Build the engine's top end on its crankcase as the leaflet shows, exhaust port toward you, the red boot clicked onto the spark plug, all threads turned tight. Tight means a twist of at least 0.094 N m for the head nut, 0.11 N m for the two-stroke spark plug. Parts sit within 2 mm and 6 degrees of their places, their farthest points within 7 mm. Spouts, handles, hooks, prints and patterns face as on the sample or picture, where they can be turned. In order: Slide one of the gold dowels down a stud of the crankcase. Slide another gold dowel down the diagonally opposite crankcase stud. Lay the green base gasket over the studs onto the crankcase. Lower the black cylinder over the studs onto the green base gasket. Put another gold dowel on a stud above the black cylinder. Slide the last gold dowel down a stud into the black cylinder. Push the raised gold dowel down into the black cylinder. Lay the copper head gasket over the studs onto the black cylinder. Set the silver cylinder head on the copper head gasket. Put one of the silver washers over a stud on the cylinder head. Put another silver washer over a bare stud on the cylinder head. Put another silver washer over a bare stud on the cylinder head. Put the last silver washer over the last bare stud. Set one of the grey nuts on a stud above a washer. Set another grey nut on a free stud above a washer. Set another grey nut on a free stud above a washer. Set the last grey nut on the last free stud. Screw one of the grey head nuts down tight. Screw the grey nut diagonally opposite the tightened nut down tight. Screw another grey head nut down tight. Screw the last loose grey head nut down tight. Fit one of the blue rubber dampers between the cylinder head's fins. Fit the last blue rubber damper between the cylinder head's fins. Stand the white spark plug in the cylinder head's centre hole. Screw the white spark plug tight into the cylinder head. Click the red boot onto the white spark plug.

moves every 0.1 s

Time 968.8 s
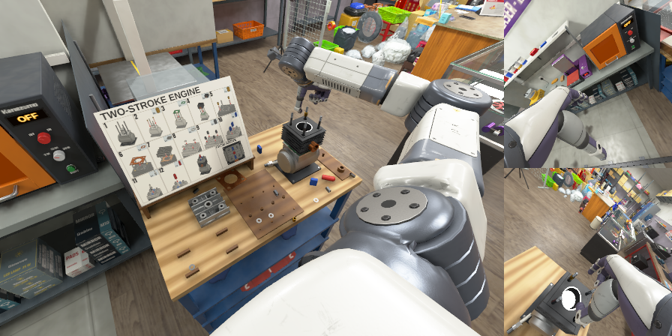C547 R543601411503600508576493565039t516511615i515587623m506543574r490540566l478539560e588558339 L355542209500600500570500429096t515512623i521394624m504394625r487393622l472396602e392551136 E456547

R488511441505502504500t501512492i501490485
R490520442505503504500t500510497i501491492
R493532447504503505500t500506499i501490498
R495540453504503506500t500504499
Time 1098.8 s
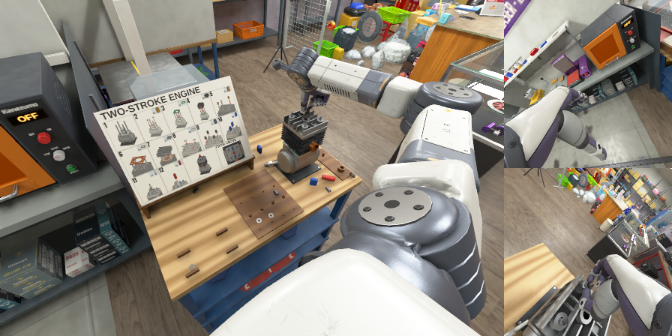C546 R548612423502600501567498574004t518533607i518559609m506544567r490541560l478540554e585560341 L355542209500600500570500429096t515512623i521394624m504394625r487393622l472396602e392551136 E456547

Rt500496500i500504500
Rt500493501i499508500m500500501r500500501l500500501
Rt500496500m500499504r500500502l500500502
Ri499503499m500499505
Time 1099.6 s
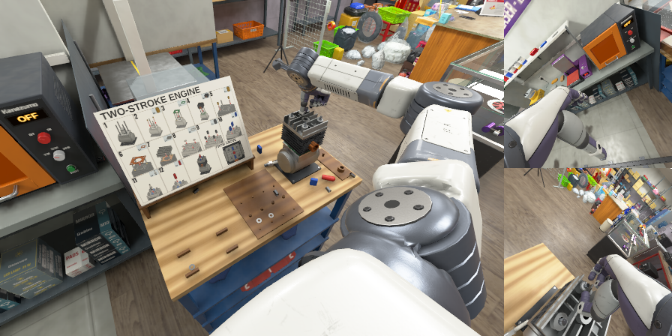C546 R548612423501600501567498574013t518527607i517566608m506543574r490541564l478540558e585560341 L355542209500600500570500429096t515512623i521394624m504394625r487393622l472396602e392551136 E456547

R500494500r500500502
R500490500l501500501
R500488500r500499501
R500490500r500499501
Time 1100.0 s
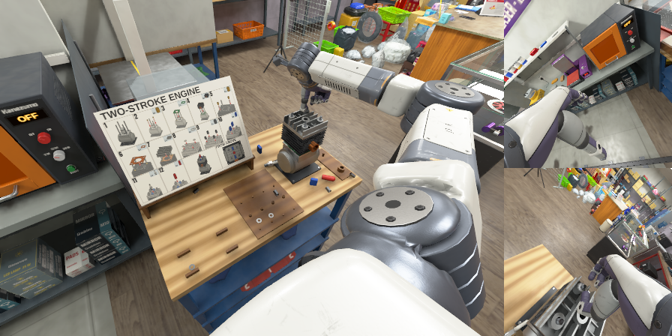C546 R548608423502600501567498574013t518527607i517566608m506543574r490540566l479540559e585559341 L355542209500600500570500429096t515512623i521394624m504394625r487393622l472396602e392551136 E456547

Rl500499501
hold
hold
R499495499t499498500i500502500
R497490496
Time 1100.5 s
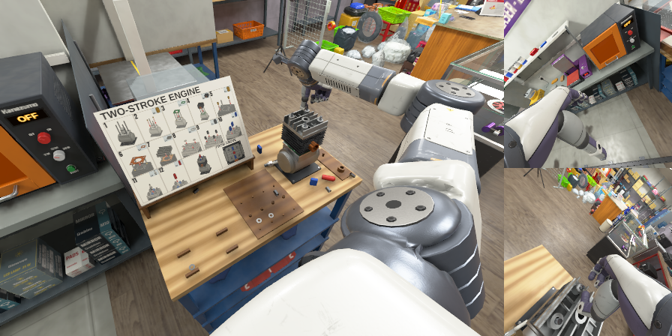C547 R548607423502600501567498574014t518526607i517567608m506543574r490540566l478539560e585559341 L355542209500600500570500429096t515512623i521394624m504394625r487393622l472396602e392551136 E456547

R491489487
R484494475501500499500
R475499463
R469503454501499499500
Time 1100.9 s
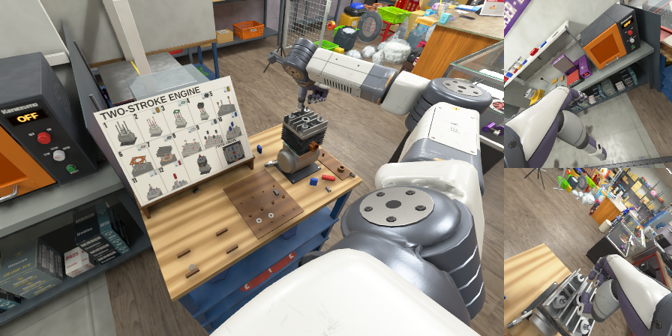C547 R542604415502600502567497574016t517525607i517568608m506543574r490540566l478539560e587558340 L355542209500600500570500429096t515512623i521394624m504394625r487393622l472396602e392551136 E456547

R465507450501499499500
R466511448e498501502
R468518449500500499500e495504504
R472525450
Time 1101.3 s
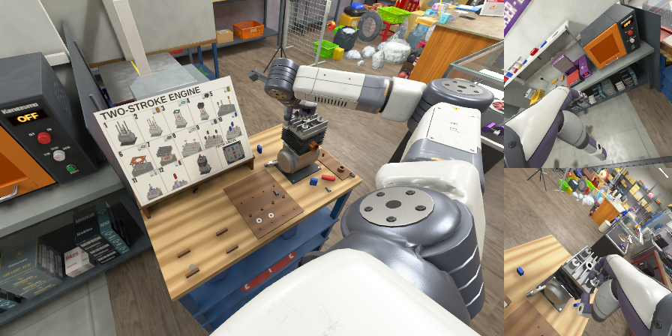C546 R530608396503600504566495575016t517525607i517568608m506543574r490540566l478539560e587558340 L355542209500600500570500429096t515512623i521394624m504394625r487393622l472396602e392551136 E456547

R477535454
R482542457
R485547460499500501500
R488549461
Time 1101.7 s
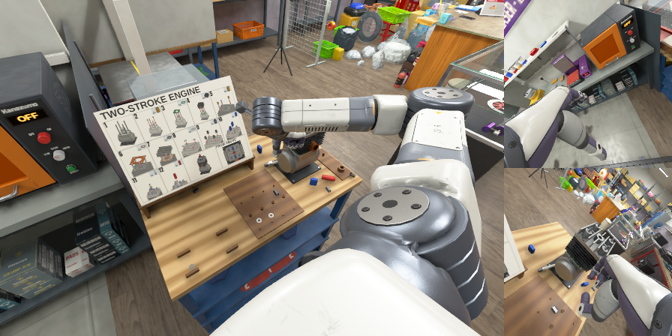C546 R522623379504600504566495575016t517525607i517568608m506543574r490540566l478539560e584563342 L355542209500600500570500429096t515512623i521394624m504394625r487393622l472396602e392551136 E456547

R488549462499500501500
R488550462
R488550462499500501500
R488549462499501501500
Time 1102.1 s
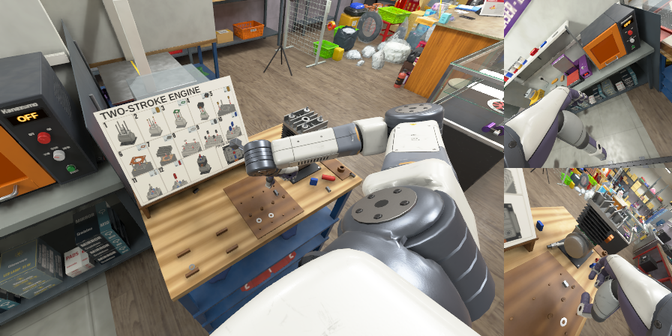C546 R518642364503600503566496575016t517525607i517568608m506543574r490540566l478539560e579572343 L355542209500600500570500429096t515512623i521394624m504394625r487393622l472396602e392551136 E456547

R489546464e483528501
R490543468499500501500
R494537478
R497533487499500500500
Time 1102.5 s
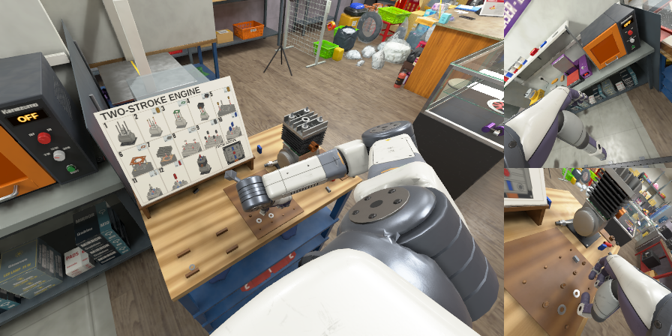C546 R514659352501600502567497574016t517525607i517568608m506543574r490540566l478539560e573583342 L355542209500600500570500429096t515512623i521394624m504394625r487393622l472396602e392551136 E456547

R500524496
R500515500
R500507501
hold
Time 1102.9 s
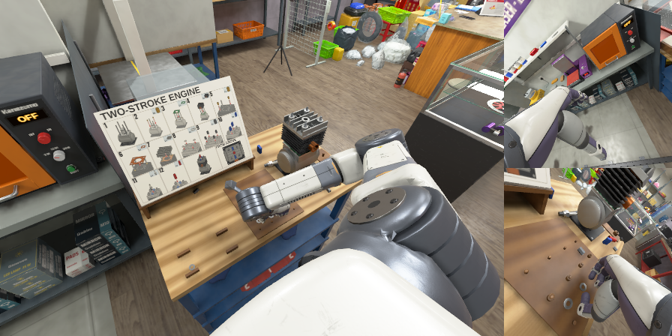C547 R514665351502600502567498574016t517525607i517568608m506543574r490540566l478539560e571587341 L355542209500600500570500429096t515512623i521394624m504394625r487393622l472396602e392551136 E456547

hold
hold
hold
R502503501
R503507502
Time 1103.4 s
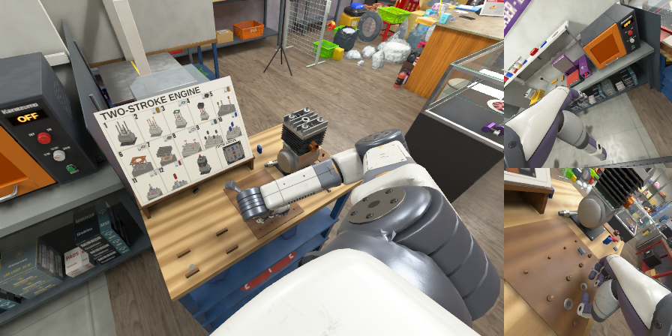C546 R514666351502600502567498574016t517525607i517568608m506543574r490540566l478539560e571587341 L355542209500600500570500429096t515512623i521394624m504394625r487393622l472396602e392551136 E456547

R503511502
R502511501
R501510500
R500508500
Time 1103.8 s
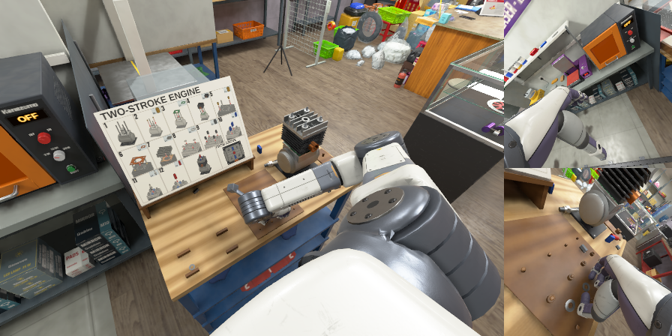C547 R515670352502600502567497574016t517525607i517568608m506543574r490540566l478539560e571588341 L355542209500600500570500429096t515512623i521394624m504394625r487393622l472396602e392551136 E456547

R499505500500500501500
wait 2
Rt501500500
hold
Rt501505500i500495500
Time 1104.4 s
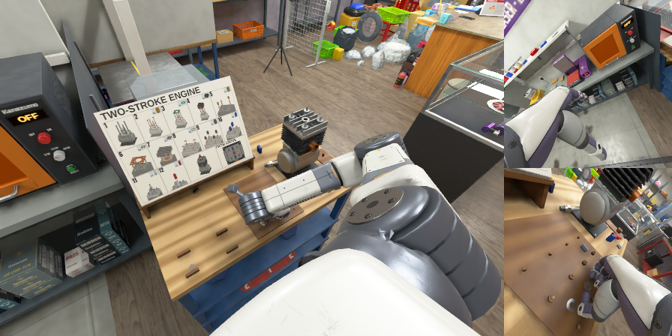C546 R515671352501600502567498574016t517525606i517568608m506543574r490540566l478539560e571588341 L355542209500600500570500429096t515512623i521394624m504394625r487393622l472396602e392551136 E456547

R500501500
hold
Ri500495500
hold
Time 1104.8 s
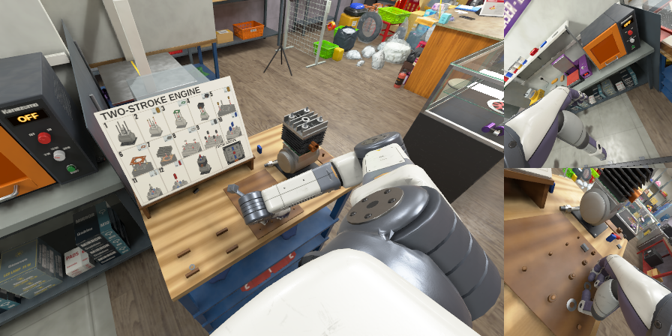C546 R515671352501600502567498574008t517530606i518563607m506543574r490540566l478539560e571588341 L355542209500600500570500429096t515512623i521394624m504394625r487393622l472396602e392551136 E456547

Rt500502500i501495500
Rt500503500i501495500
Rt500503500
Rt500499500i500499500
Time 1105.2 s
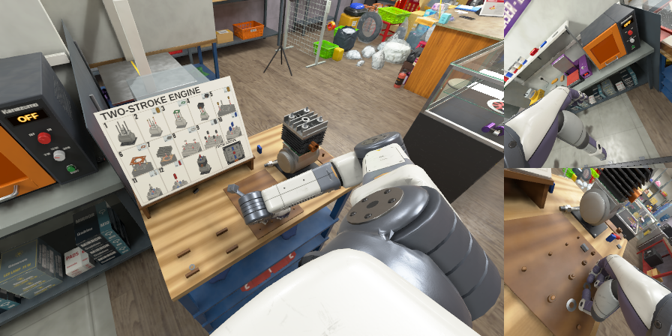C546 R515671352501600502567498574005t518531606i519559608m506543574r490540566l478539560e571588341 L355542209500600500570500429096t515512623i521394624m504394625r487393622l472396602e392551136 E456547

R500501500t500502499i500498499m500500499r500500498l501500499
Rt500503498i500497498m500500497r500500497l501500497
Rt500504498i500496498r500500497
Rm500500497r500500497l501500497
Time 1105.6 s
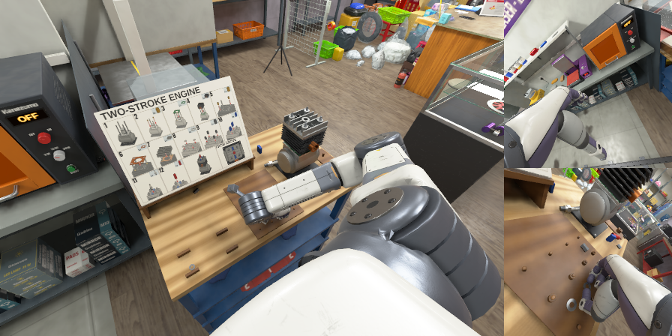C546 R515671352501600502567498574004t518532606i518560608m506543571r490540563l479539557e571588341 L355542209500600500570500429096t515512623i521394624m504394625r487393622l472396602e392551136 E456547

Ri501495498m500500497r500500497
Rm500500497r500500497l500500498
hold
Rm500500497r500501498l500501498
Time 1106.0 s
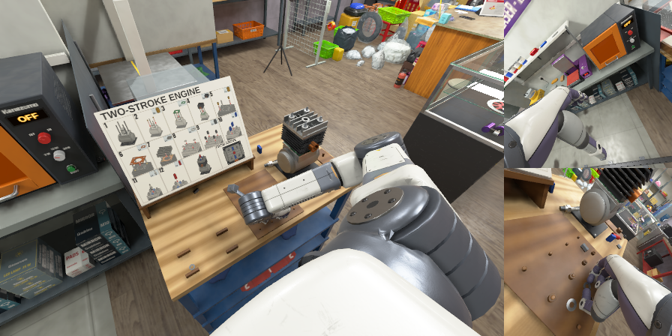C546 R515671352501600502567498574004t518532606i518560608m506543568r490540560l479539555e571588341 L355542209500600500570500429096t515512623i521394624m504394625r487393622l472396602e392551136 E456547

R500500500
R500497500
R500492501m500501498r499501499l500501499
R501485505
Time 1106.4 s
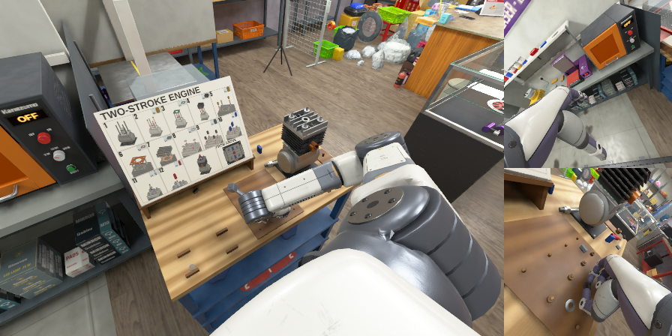C547 R515670352501600502567498574004t518532606i518560608m506544565r490541559l479540553e572588341 L355542209500600500570500429096t515512623i521394624m504394625r487393622l472396602e392551136 E456547

R502479510t500502499i501495498
R503470519t500501499i501496498m500500501r500501500
R504463526500500499500m500500502r500501501l500499501
R506456532m500500503
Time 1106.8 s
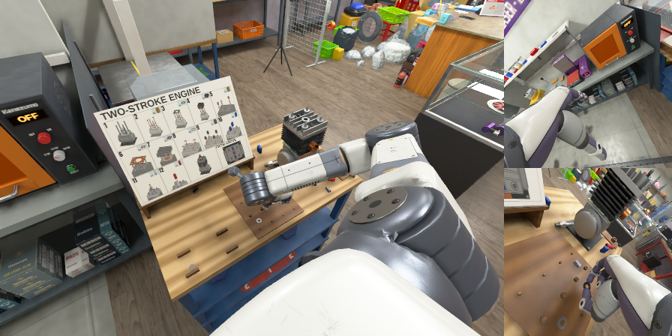C546 R516657360502600502567498574005t518532607i519559608m506544566r490542559l478540553e575582342 L355542209500600500570500429096t515512623i521394624m504394625r487393622l472396602e392551136 E456547

R506453534r500500501l500499502
R506449536
R506449536501500500500
R506450536501500499500
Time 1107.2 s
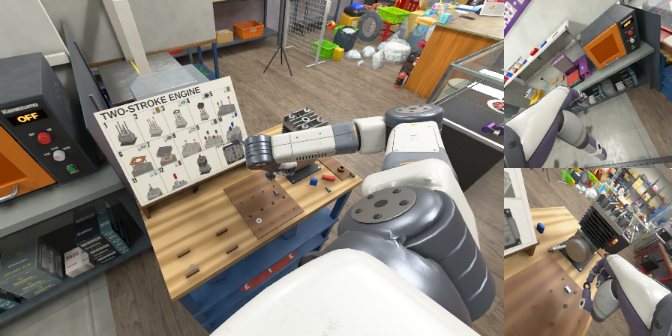C546 R518638373502600502567497574005t518532607i519559608m506544567r490542560l478540555e580571343 L355542209500600500570500429096t515512623i521394624m504394625r487393622l472396602e392551136 E456547

R506450537
R507451537
R509451537
R511454538
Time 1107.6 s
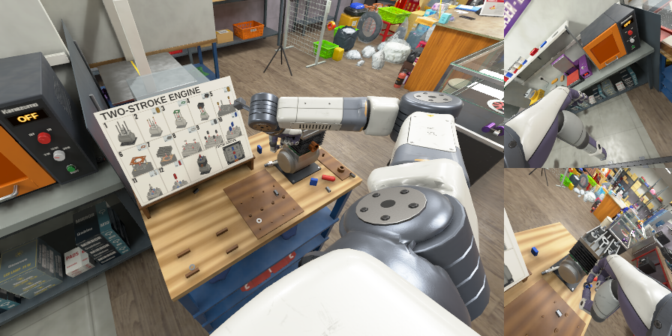C547 R521619387503600502567497574005t518532607i519559608m506544567r490542560l478540555e582565343 L355542209500600500570500429096t515512623i521394624m504394625r487393622l472396602e392551136 E456547

R514456541
R517464545
R519471547
R519481544500500501500e498495502
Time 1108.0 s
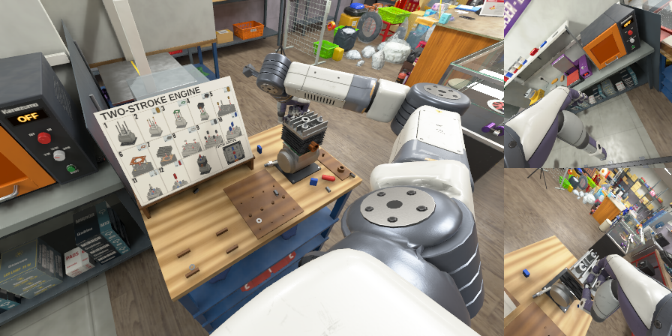C546 R528606404503600502567497574005t518532607i519559608m506544567r490542560l478540555e582562343 L355542209500600500570500429096t515512623i521394624m504394625r487393622l472396602e392551136 E456547

R518489538e498495502
R513500528500500501500r500500501
R509507519t500502499i500496498r500499500
R504511510i500495498m500500499r500500499l501501499
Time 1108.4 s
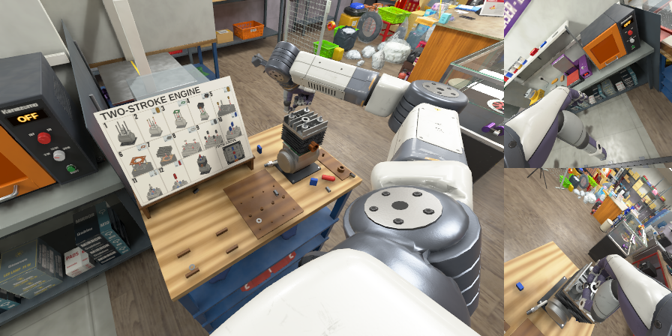C546 R533606414501600501567498574005t518532607i518559608m506544567r490541560l478540555e581561344 L355542209500600500570500429096t515512623i521394624m504394625r487393622l472396602e392551136 E456547

R501511504
Ri501496498
R500503499t500501499
Rm500500501r500500501
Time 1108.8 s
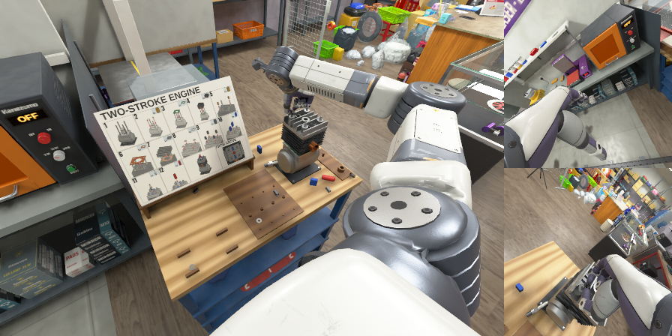C547 R532608415501600501567498574005t518532607i518559608m506544566r490542559l479541554e581561344 L355542209500600500570500429096t515512623i521394624m504394625r487393622l472396602e392551136 E456547

Rl500500501
hold
hold
R500501500
R500503500
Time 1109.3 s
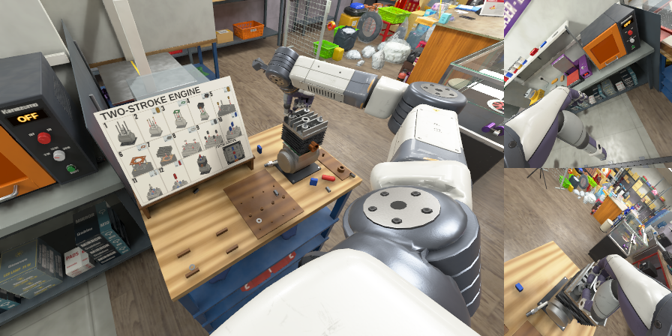C547 R533608415501600502567498574005t518532607i518559608m506544567r490542560l478541555e581561344 L355542209500600500570500429096t515512623i521394624m504394625r487393622l472396602e392551136 E456547

R501505500
R500506500
R500507500
R500506500
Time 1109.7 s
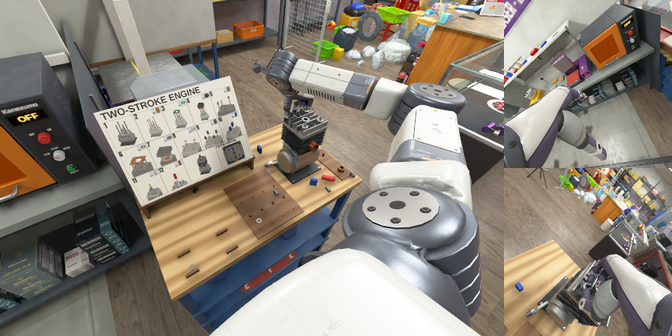C546 R533611415501600502567498574005t518532607i518559608m506544567r490542560l478541555e581562344 L355542209500600500570500429096t515512623i521394624m504394625r487393622l472396602e392551136 E456547

R500506500
hold
R500502500
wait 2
Ri500498499
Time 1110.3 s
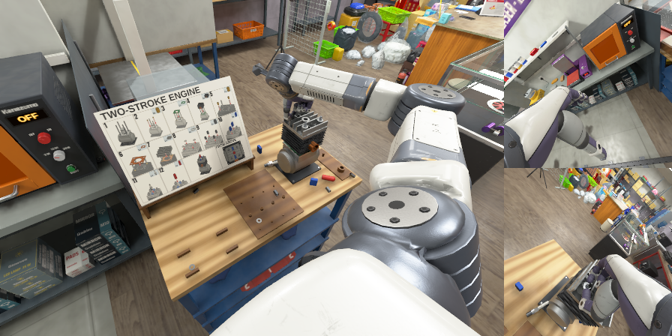C546 R533612415501600502567498574005t518532607i518559608m506544567r490542560l478541555e581562344 L355542209500600500570500429096t515512623i521394624m504394625r487393622l472396602e392551136 E456547

Rt500501500i500499500
Rt500498500i500502500
Rt500495501i500504500
Rt500494500i499507500m500500501r500500501l500500501
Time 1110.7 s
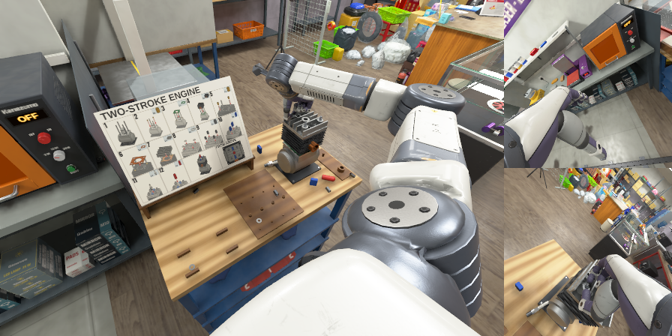C546 R533612415501600502567498574008t518530607i518561608m506544567r490542560l478541555e581562344 L355542209500600500570500429096t515512623i521394624m504394625r487393622l472396602e392551136 E456547

Rt500497500m500499504r500499503l500500502
Rt499499499m500499505r500498503
Rt500501499m500500505r500498503l500500502
R500498500m500500503r500500502
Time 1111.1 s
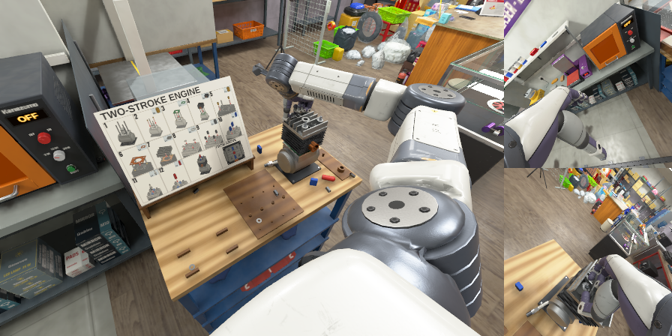C546 R533612415501600502567498574013t517527607i517566608m506543572r490540563l478541557e581562344 L355542209500600500570500429096t515512623i521394624m504394625r487393622l472396602e392551136 E456547

R500493500r500500502l500500501
R500489500l500500501
R500488500r500500501
R500491500l501498502
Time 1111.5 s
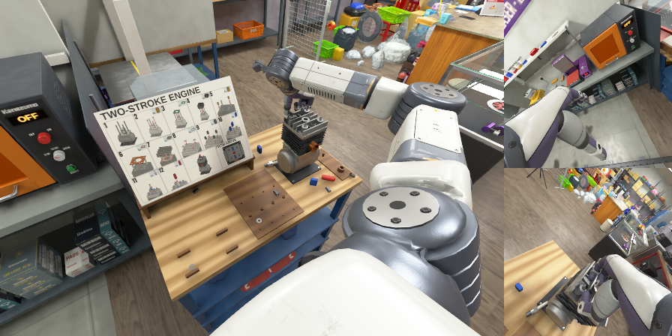C546 R533609415502600502567498574012t518527606i517566608m506543574r490540565l478541558e581561344 L355542209500600500570500429096t515512623i521394624m504394625r487393622l472396602e392551136 E456547

R500495500
Rl501499501
hold
hold
R499495499t500498500i500502499
